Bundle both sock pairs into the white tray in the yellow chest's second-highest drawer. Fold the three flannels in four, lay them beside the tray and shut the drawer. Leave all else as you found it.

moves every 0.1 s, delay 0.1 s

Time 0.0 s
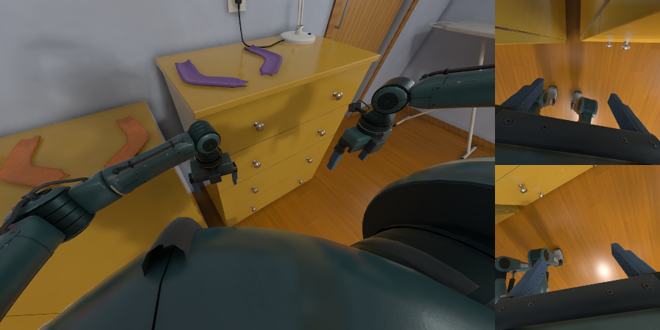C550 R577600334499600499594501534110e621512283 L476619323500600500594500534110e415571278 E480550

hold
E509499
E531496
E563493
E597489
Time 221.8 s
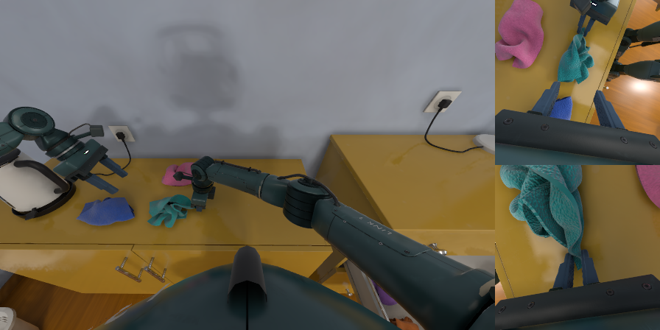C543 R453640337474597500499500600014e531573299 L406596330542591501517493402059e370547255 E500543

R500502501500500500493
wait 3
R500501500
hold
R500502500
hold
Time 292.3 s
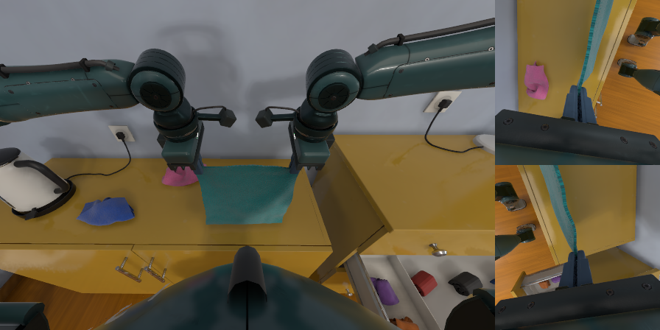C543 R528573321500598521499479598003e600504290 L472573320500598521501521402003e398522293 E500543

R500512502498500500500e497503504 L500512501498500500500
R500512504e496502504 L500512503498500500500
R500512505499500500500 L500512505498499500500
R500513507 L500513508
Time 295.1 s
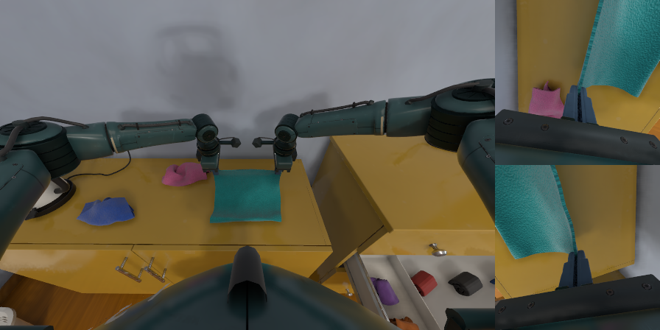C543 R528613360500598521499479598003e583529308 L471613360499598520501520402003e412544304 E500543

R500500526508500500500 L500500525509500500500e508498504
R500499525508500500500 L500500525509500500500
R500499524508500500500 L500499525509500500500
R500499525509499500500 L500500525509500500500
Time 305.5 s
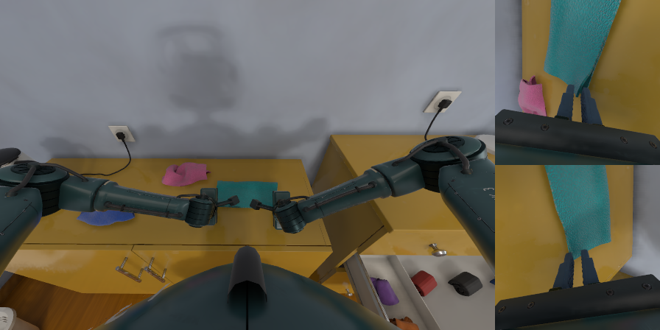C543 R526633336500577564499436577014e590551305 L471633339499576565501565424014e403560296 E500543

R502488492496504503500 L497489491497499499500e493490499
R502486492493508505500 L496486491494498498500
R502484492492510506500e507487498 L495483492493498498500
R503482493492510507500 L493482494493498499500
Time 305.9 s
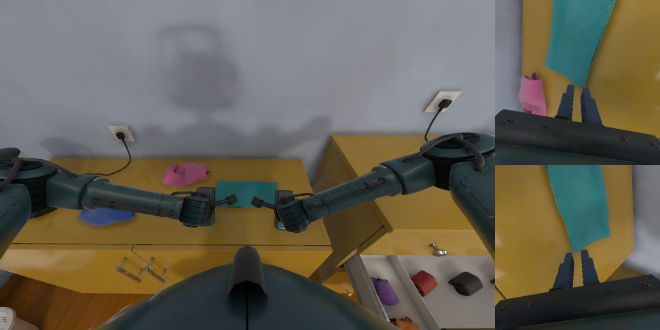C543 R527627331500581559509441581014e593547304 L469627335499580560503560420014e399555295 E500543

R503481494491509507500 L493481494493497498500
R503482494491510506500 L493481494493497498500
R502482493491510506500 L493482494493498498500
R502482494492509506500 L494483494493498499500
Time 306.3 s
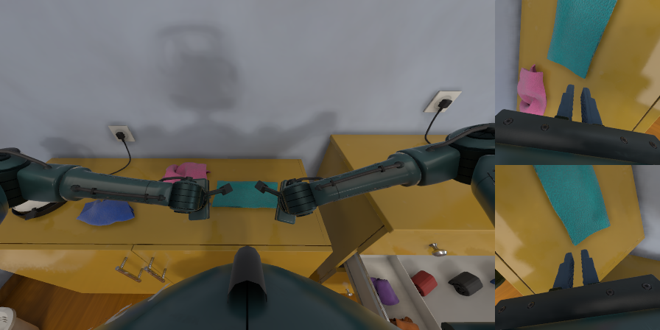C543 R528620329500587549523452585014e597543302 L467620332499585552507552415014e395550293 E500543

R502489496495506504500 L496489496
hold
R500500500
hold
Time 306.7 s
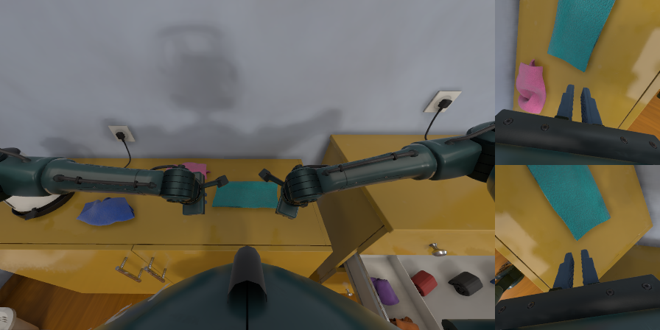C543 R529616327499591542534460585014e600540300 L465616331499588547509547412014e393547292 E500543

R499500501499501500508 L498499500499499499500
R494501506497506502500 L487495501497495498500
R488502511495512504510 L476490502495491496500
R485503513494515505500 L470488502494489495500
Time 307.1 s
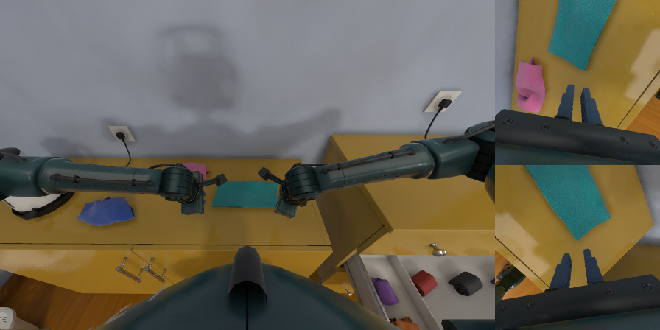C543 R528616328500591541537462585022e599540301 L463615331499589545512545412014e391546290 E500543

R485503513494515505508 L470488502494489495500e480490479
R486502513495515506500 L470488502494489496500e482488480
R485502513495516506508 L470488502494489496500
R485503513494516505500 L470488501494489496500
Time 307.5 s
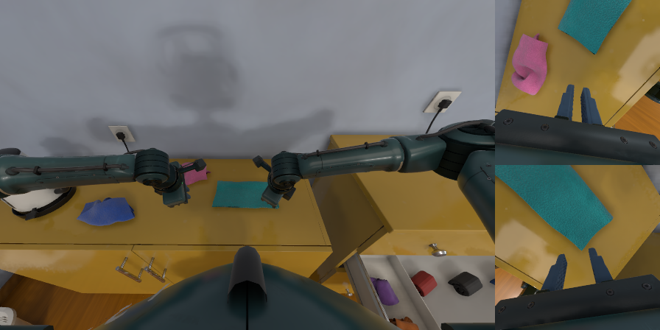C543 R522617334501595533558473577038e592543305 L450610331499593537529536411014e383543281 E500543

R485503513494516505508 L470488501494489495500
R486502513494515506500 L470489502494489495500
R486503512494515505500e486504505 L470491502494489496505
R487505512495515504500e482504506 L470493501495487497500
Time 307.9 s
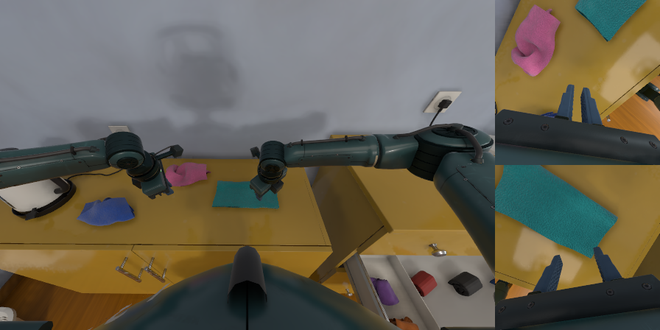C543 R515618339501597524576484563054e586547307 L437605332500596529546525415014e377540272 E500543

R488506511496514502500 L469495501496485497504
R490507510496513502500 L469496501496485497500
R491508509496513502500 L469498501496485498505
R490508509495513502500 L469499501496484498500
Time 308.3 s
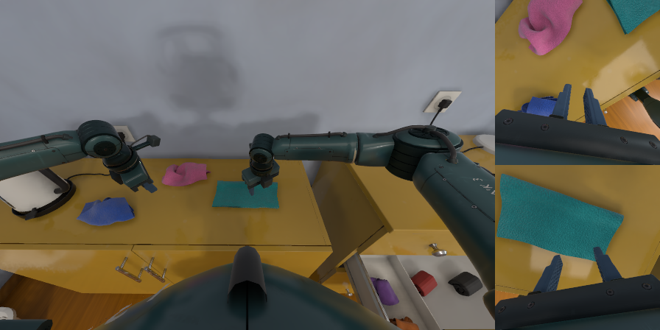C543 R510620344501599516588492546054e578549309 L424602332500598522564517425022e373540265 E500543

R490507509495513501500 L469499501497484498504
R490507509496514501500 L469498501497485497500
R490508510496514502500 L468498500496485497504
R490508510496513502500 L468498501496485498500
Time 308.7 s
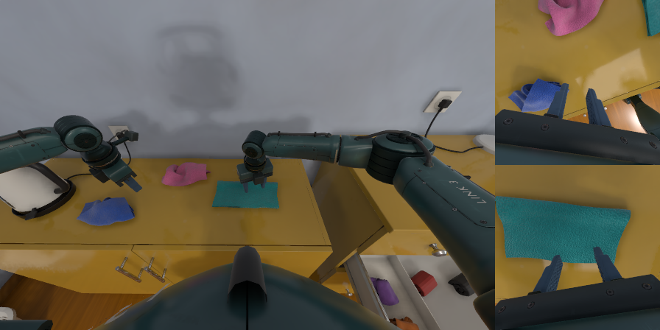C543 R506624348502600509596496528054e571552310 L411602333499599517580511441031e371540260 E500543

R490508510496513501500 L469498501496484498505
R490508509496514501500 L469498501496484497500
R490507508496513502500 L471499501497486497500
R494504505498508501500 L483499500498492499500
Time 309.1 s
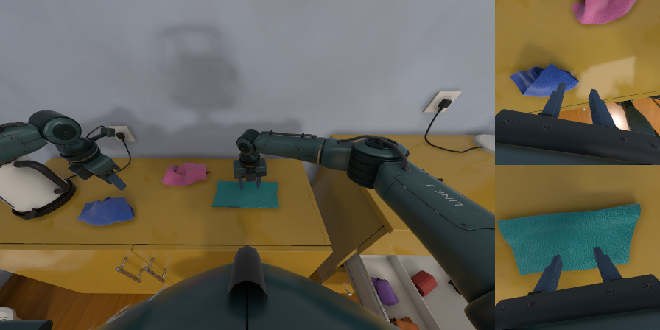C543 R501628352501600501600499506054e560557310 L396601333500600510593503463040e370540256 E500543

L494500500499497500500
R500500500500500500500
hold
hold
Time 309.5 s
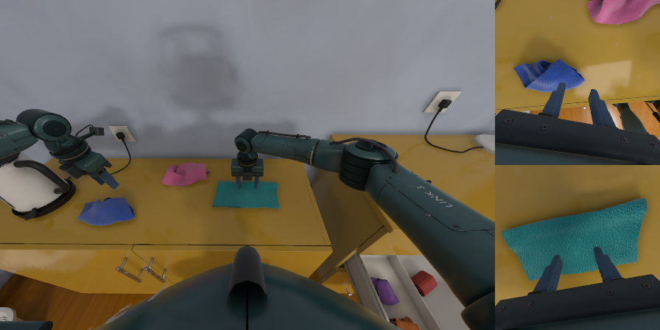C543 R499628353500600500600500501054e559557310 L393601333501600508594502467040e370540256 E500543

R499506501
R498512501
R497515500500499500500
R497514501
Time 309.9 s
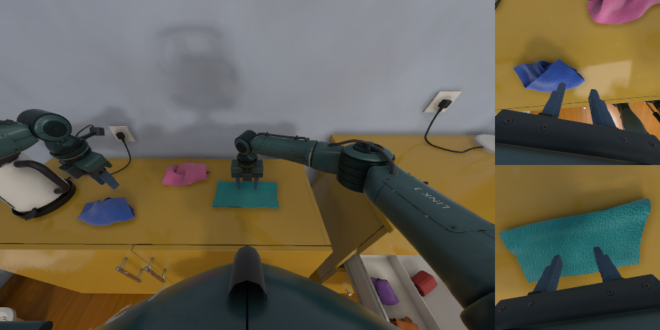C543 R499631353500600500600500501054e558558310 L393601333501600509594502467040e370540256 E500543

R497514500e493504499
R497513500500499500500e496501499 Le500496500
R498507501e496502499
L500499500
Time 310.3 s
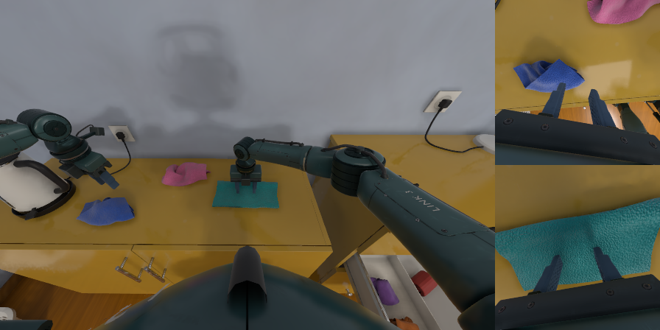C543 R498636353500600500600500503054e555560310 L393600333500600508594502467040e370539256 E500543

hold
hold
hold
R500502500
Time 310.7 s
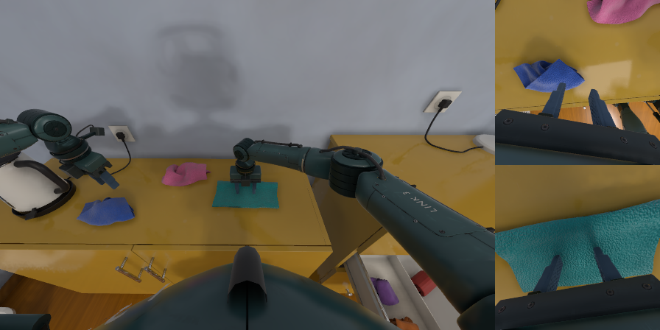C543 R498637354500600500600500503054e555561309 L393601333500600509594502467040e370538256 E500543

R500503500
R500504500
R500504500
R500505500
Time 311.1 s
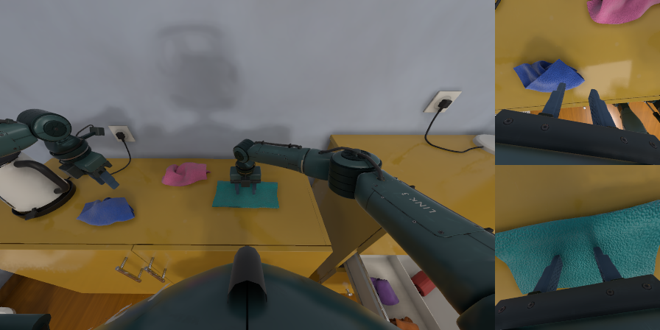C543 R498638354500600500600500503054e554562309 L393601333500600509594502467040e370538256 E500543

R500504500500500500490
R500504500500500500490
R500505500500500500497
hold
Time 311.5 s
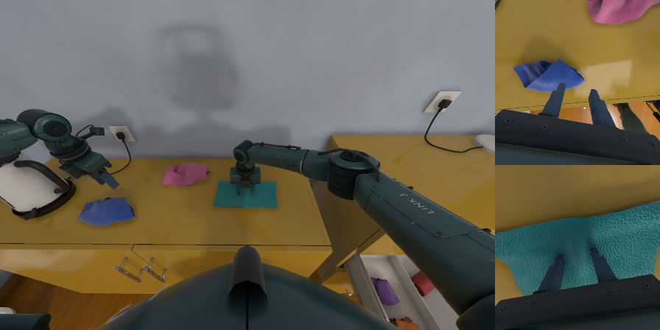C543 R497639354500600500600500503044e554562309 L393601333500600509594502467040e370538256 E500543

R501503499500500500493
R501504499
hold
hold
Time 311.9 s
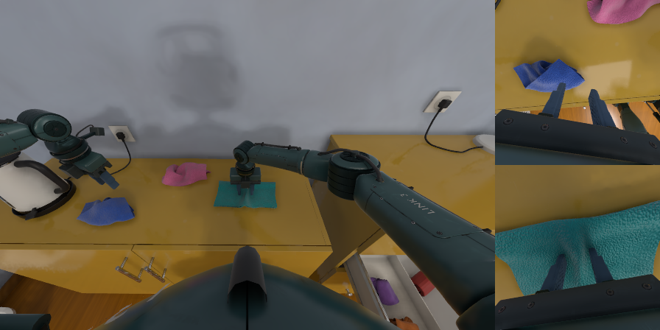C543 R497639354500600500600500503039e554562309 L393601333500600509594502467040e370538256 E500543

R501504500500500500493
hold
hold
hold
R501504499499501499493
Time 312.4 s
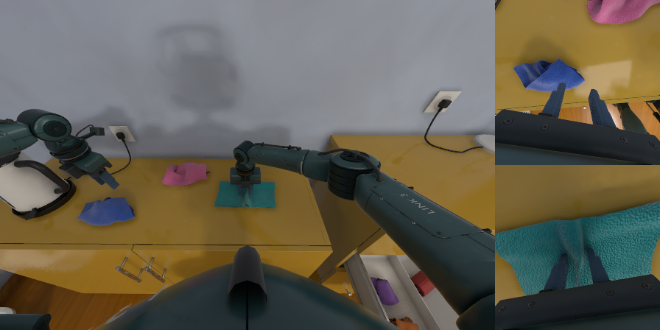C543 R497639354499600501600501503033e554562309 L393601333500600509594502467040e370538257 E500543

hold
hold
hold
R501504499500500500492
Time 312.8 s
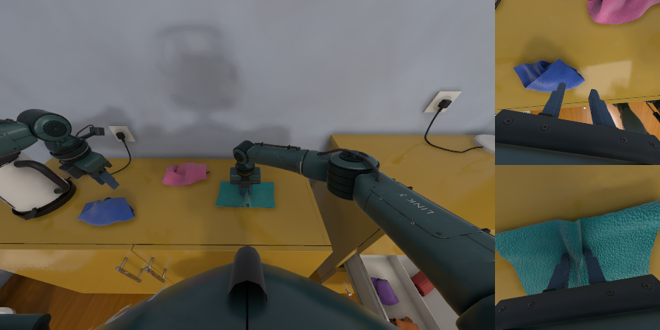C543 R497639354500600500600500502026e554562309 L393601333500600509594502467040e370538256 E500543

hold
hold
hold
R501504499499500500493
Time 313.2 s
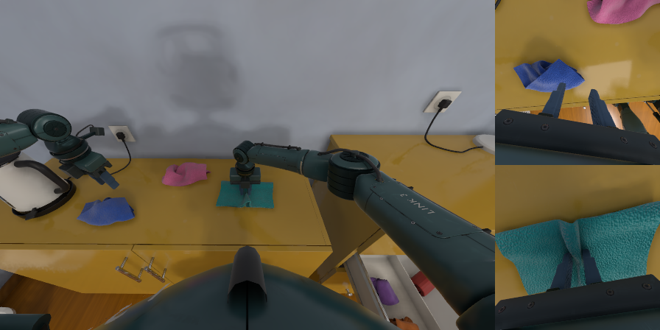C543 R497639354500600501600500502019e554562309 L393601333500600509594502467040e370538257 E500543

hold
R501504499500500500492
hold
R501504500500500500494
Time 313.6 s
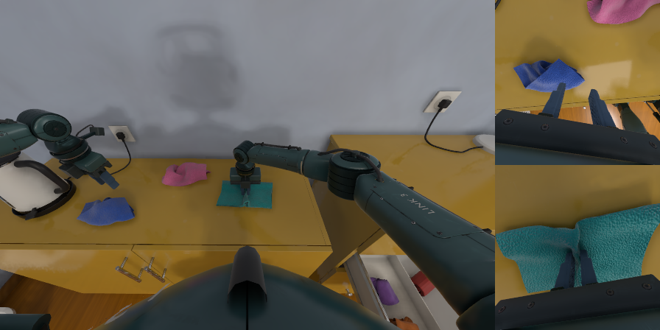C543 R497639354500600501600500503011e554562309 L393601333500600509594502467040e370538257 E500543

R501504500499500500494
R501504500499500500495
hold
hold
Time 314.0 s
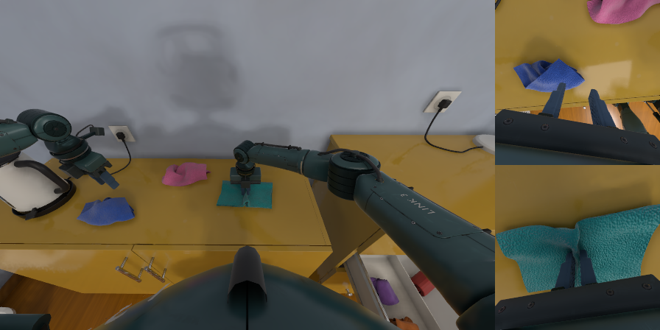C543 R497639354499600500600501503010e554562309 L393601333500600509594502467040e370538257 E500543

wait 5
R501493499500500499500
R501481499
R500474500
R500472500
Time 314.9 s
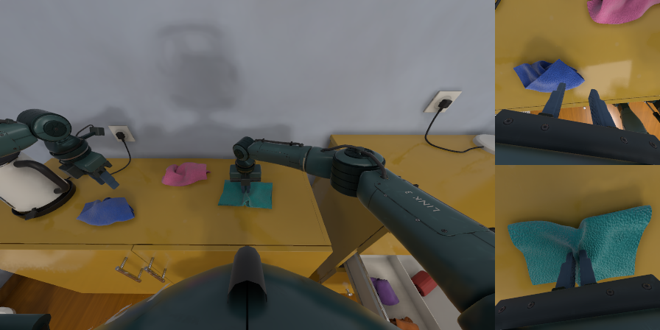C543 R498634353500600500600500503009e555560309 L393601333500600509594502467040e370538256 E500543

R500472500
R500472500
R501473498
R502474497e507484503
